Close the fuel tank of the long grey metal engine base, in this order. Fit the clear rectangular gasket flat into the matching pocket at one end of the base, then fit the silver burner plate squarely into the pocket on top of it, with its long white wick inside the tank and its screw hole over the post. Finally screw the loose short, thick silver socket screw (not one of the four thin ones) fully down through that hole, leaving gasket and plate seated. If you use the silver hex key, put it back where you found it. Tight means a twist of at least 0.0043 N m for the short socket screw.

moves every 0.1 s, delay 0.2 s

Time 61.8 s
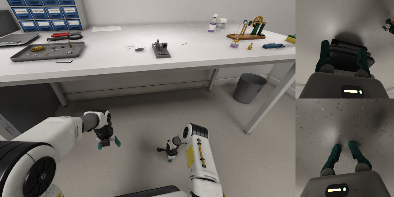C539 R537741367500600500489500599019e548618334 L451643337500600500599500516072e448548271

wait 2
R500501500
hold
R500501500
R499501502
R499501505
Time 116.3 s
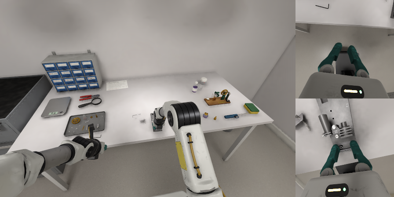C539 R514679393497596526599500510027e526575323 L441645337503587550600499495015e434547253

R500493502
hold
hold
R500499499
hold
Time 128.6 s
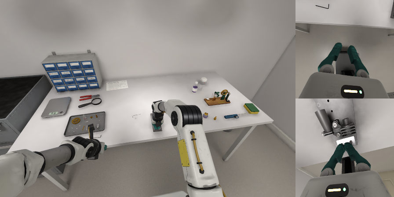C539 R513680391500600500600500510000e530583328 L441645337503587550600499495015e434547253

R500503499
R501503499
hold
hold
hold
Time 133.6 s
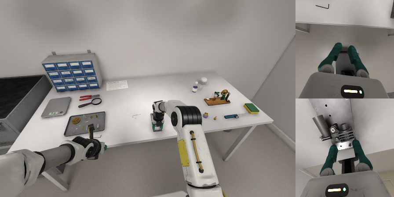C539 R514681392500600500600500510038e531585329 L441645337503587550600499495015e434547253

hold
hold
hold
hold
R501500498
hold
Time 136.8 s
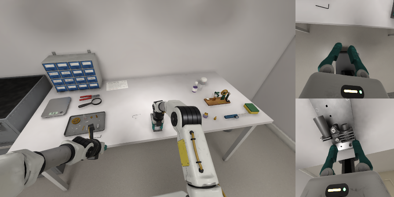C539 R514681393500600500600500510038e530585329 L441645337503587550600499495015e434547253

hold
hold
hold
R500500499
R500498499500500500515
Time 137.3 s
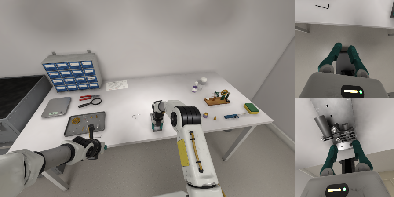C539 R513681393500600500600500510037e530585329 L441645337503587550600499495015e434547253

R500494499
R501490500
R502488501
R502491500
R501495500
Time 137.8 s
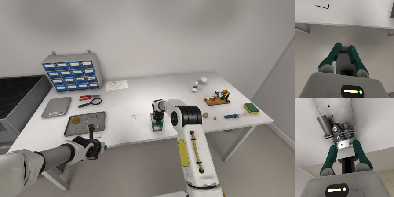C539 R514678393500600500600500510052e531583328 L441645337503587550600499495015e434547253

hold
hold
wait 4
R500500499501499500460
R499501498501499500460
R499501498500500500460
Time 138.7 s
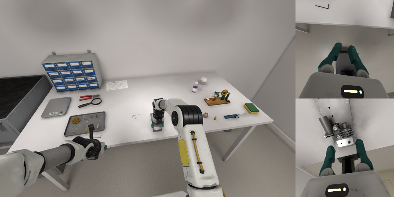C539 R514677393500600500600500510052e531583328 L441645337503587550600499495015e434547253

R498501498
R498501499500500500460
R499502499500499500472
R500505499
R500509498
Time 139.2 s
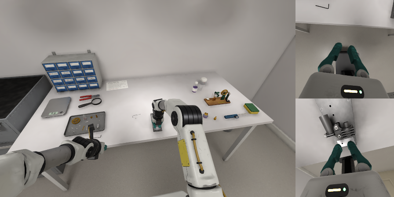C539 R513678393500600500599500510004e530583328 L441645337503587550600499495015e434547253

R500508499
R500505499
R500502499
R500503499
hold
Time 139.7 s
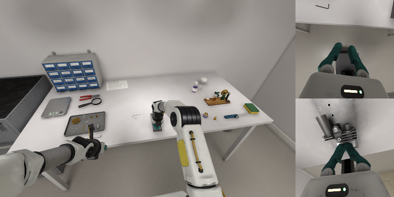C539 R513681393500600500599500511000e530585329 L441645337503587550600499495015e434547253

hold
hold
hold
hold
R501503498
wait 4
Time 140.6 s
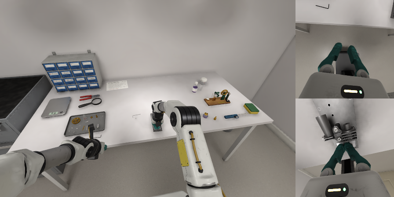C539 R513681393500600500599500511000e530585329 L441645337503587550600499495015e434547253

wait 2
R501499498
R501496498
R501492498
R500490499500500500540
R502492501500500500540
R503494502500500500540
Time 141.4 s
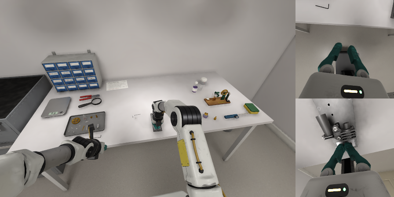C539 R513679392500600500599500511000e530583328 L441645337503587550600499495015e434547253

R503496502500500500540
R501498501500500500540
R501499499500500500540
R500499499500500500520
R500499499
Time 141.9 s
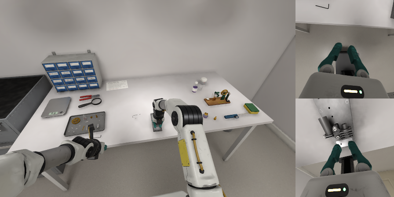C539 R514677393500600500599500511045e531583328 L441645337503587550600499495015e434547253

hold
hold
hold
R501495498 L503501504
R501491496 L506504510
R501489496 L507504514500501501500
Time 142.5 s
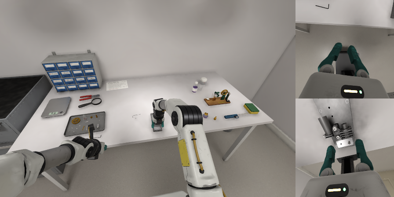C539 R514677393500600500599500511051e531583328 L441645337503587550600499495015e435547254

R500489496 L506503514
R500488496 L506502514
R500489495 L506502513
R501489495500501500462 L507503515500501500500
R500489495500503502500 L510506521
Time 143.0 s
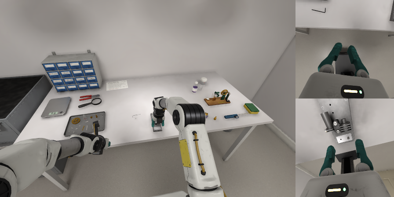C539 R514672391500600500599500511051e531578325 L444648344503587550600500495015e439547264

R499489495500504503500 L512508527500501500500
R498489495499505503500 L514509531500502500500
R495492495499509506500 L516512537
R493496496498514509500 L519514544501502500500
R493499496497516510500 L521515548501502501500e499526545
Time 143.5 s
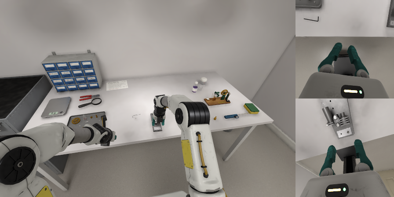C539 R513666389496600500600504504025e533574323 L450652358504587549600500492015e437553280

R493499496497516510500 L522514549501502500500e498530543
R493499496497516510500 L522514550501502500500
R492499496496516510500 L521514550501502500500
R492499495495516510500 L521514549501502500500
R492499495495516510500 L521514550501502500500
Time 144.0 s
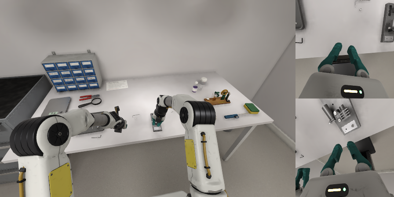C539 R509666387478598499595521475013e536574322 L461660384505587549599501488015e437569302

R493499496494515510500 L522514550501502500500
R493499496493515511500 L521515549501502499500
R493499496493515511500 L516517541
R492499496493515510500 L510519531502501500500
R492499495492514509500 L506521520
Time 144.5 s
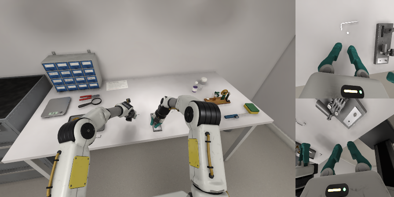C540 R506666385460592497578533447013e541574322 L472669410507587548599500484015e444595318

R492499495491514510500 L502522511
R492499496491514510500 L499515505
R492498496491514510500
R493498495490513510500
R493498495489512510500 L499499498
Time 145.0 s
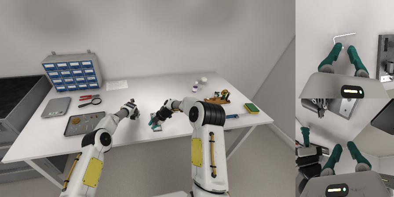C540 R501666384444583497555534424013e544576323 L475678418507587549599501483015e449609320

R492499496489512510500
R492499497489512509500e510509504
R492499496488512509500e515511503
R493498495488512510500e516512503
R493498495487511510500e517514503
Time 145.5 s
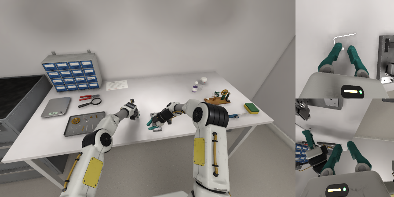C540 R497665382430571496531525408013e550580324 L475679418507586550599501484015e449609320

R493498496487510510500e516515503
R493499496486510510500e516517503
R493499496487509509500e516517502
R495498497491506506500e512513502
hold
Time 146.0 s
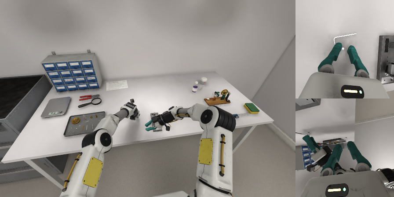C540 R494665380418556495509505401013e558586325 L475678418507586550599501484015e449609320

hold
hold
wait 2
L499499497
hold
hold
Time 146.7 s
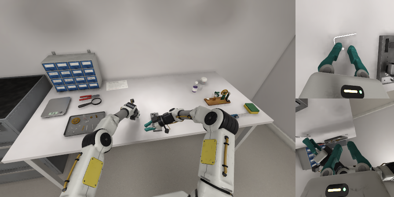C540 R493665380415553495506499400013e560588325 L475679418507587550599501484015e449609320

L499498498
hold
hold
L499504500500500500497
L499509501
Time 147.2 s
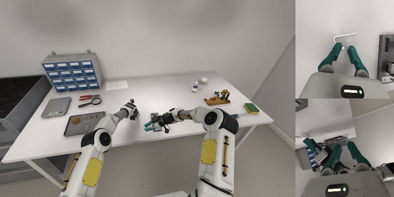C540 R493665380415553495506500400013e560588325 L474678418507587550599501484015e449608320

L499509500
L499504499
L499501498
hold
hold
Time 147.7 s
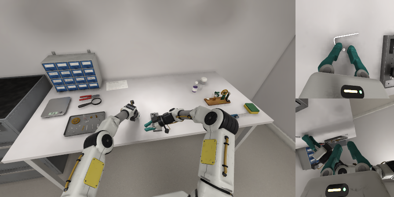C540 R493665380415553495506500400013e560588325 L474682418507587549599501484012e450612320

L499499499
hold
L500500498
L500499498
hold
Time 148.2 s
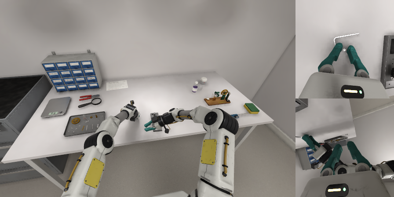C540 R493665380415553495506500400013e560588325 L474682418507587549599501484012e450613320

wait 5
L499499498
L499499499500500500488
L499499499
hold
hold
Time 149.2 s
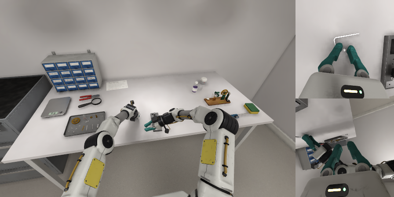C540 R493665380415553495506500400013e560588325 L474682419507587549599501484012e450613320

hold
hold
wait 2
L499486498
L499474498500500499500
L499471496501499498500
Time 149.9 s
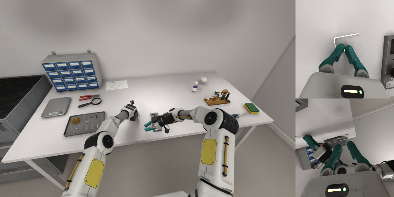C540 R493665380415553495506500400013e560588325 L474682419507587549599501484002e450612320

L499478492501499495500
L498484489503497489500
L498490486504496484500e470478493
L498494484505495481500e467482491
L498495483505496481500
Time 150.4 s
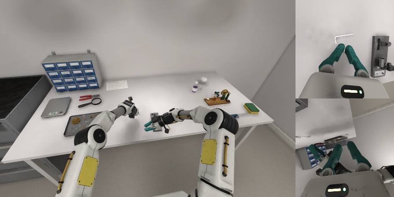C540 R493665380415553495506500400013e560588325 L474671416515584553599491487002e441598318

L498496483504496480500
L498496482503496480500
L497496483503497480500
L497496483502498480500
L498496483502498479500
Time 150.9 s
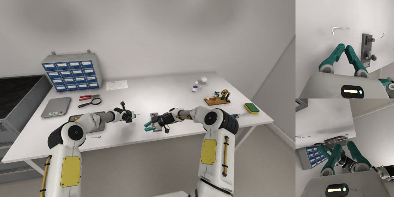C539 R493665380415553495506500400013e560588325 L473669407536571561591459493002e425593313

L498496483502498479500
L498496483501499479500
L497495483501499479500
L497494483501499479500
L497494483500500479500
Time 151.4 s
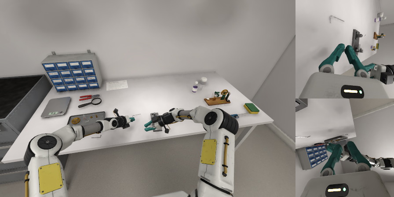C539 R493665380415553495506500400013e560588325 L472668399556553563571430495002e404607305

L497495484500501479500
L496495484499501479500
L496495483499502479500
R499499499 L497495483499503480500
R493499498 L497496483498503480500
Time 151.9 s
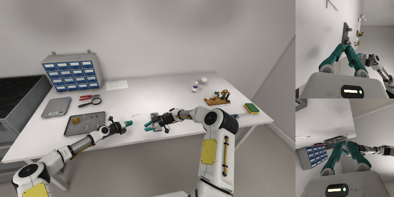C539 R493665380416553495506500400013e560588325 L470665390572531562542409497001e394634290

R486499498 L497496483498503480500
R482499498 L499496484498504480500
R482499498 L501496487498505481500
R483499498 L506497491498504488500e513521493
R484499498 L510499494
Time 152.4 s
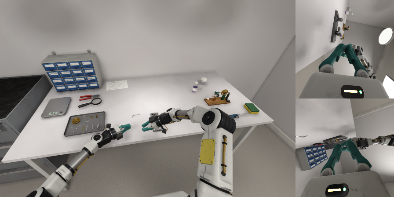C539 R487665380416553495506499400013e557588327 L469663382582506557508400499001e399653279

R490499498 L514499497500500499500
L515499499
L510499500
hold
hold
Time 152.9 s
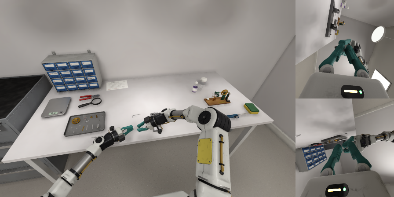C539 R482665379416553495506500400013e555588327 L475663380583500555500400500001e401656280

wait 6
L501499500
hold
hold
hold
R493499498
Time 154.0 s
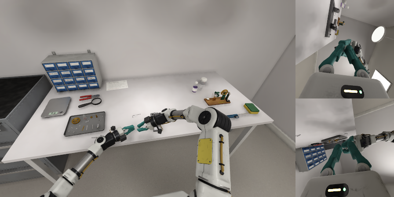C539 R482665379416553495506500400013e555588327 L475663381583500555500400500001e401656280

R487499497
R487499498
R492499499
R495499499
R496499498
hold
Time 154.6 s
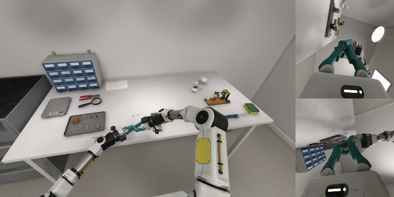C539 R477665379416553495506499400013e553589328 L475663381583500555500400500001e401656280

R499499499
hold
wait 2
R501498499
hold
hold
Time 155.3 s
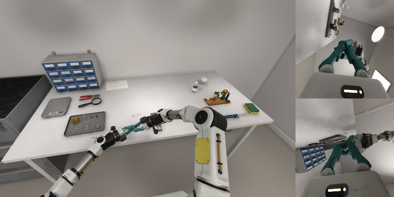C539 R476664379416553495506500400013e553589328 L475663381583500555500400500001e401656280

hold
hold
R500500499
hold
hold
hold
R500499499500500500494
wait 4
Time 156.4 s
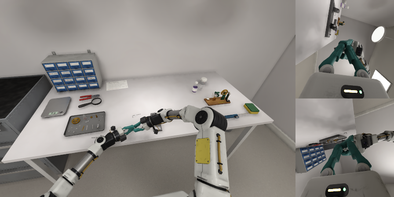C539 R476665379416553495506499400013e552589328 L475663381583500555500400500001e401656280

R500499498500500500497
hold
hold
L500500500500500500510
L500500500500500500507
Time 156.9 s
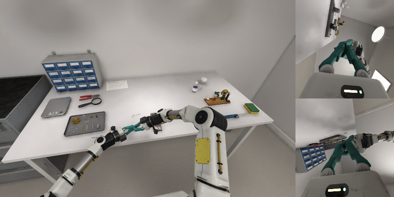C539 R476665379416553495505500400005e552588328 L475663380583501555500400500001e401656280

hold
hold
L501499499
hold
L495499498
L484498498
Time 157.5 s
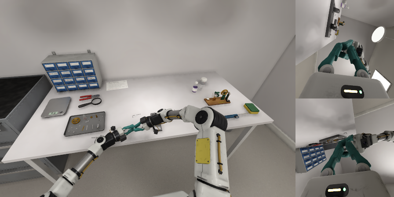C539 R476665379416553495506499400005e553588328 L475663381583501555500400500013e401656280

L473494497
L465487497
L464483496500500501500
L465482496501499503500
L470486495502498508500
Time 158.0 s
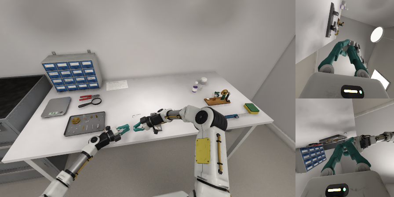C539 R476665379416553495506499400005e553588328 L463660380583501555501400500013e396652275

L476491493502497514500e482478489
L481495492502496518500
L483497492503496519500
L482498492502496519500
L483498492502497519500
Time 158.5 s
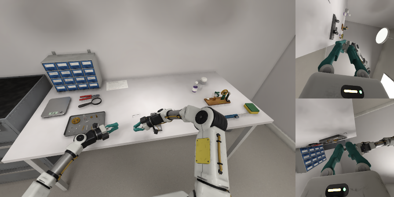C539 R476664379416553495506499400005e553588328 L450655377578516560522402498013e387639270

L483498492501498520500
L483497491501499520500
L483497491501499520500
L483497492500499520500
L483498492499500519500
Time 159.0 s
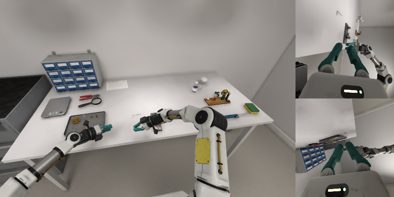C539 R476664379416553495506499400005e553588328 L440654373565540564555416497013e381618266

L483498491499501519500
L482498491499501520500e505462497
L482497491499502520500e508463499
L482497491498502520500e510463500
L483497491497502520500
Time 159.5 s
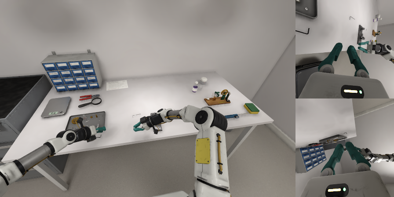C539 R476664379416553495506499400005e553589328 L430654369547561564580441497013e383597264

L483497491497503519500
L483497491496503519500
L482497491496503519500
L482497491495504519500
L482497491494504518500
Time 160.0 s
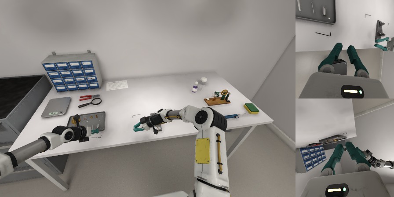C539 R476665379416553495506499400005e553589328 L421653364526577558596472494013e390580264

L482497491494504518500
L486497492495504515500
L493498495
hold
hold
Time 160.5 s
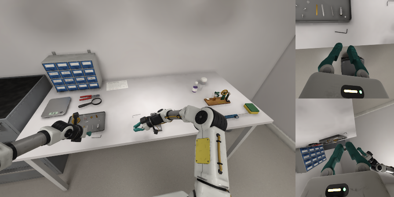C539 R476665379416553495506499400005e553589328 L412652360506586550599500488013e396571265

hold
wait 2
R505499501507498497500
R509500502515496495500
R511500502518495493500
R512500502518494492500
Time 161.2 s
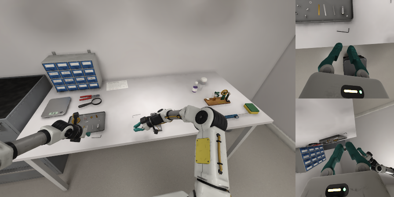C539 R477665379417556497508506400005e553587327 L412652360506587550599500488013e396571265

R511500503517494492500
R511500503517494492500
R511500502516494491500
R511500502516493491500
R512501502516493490500
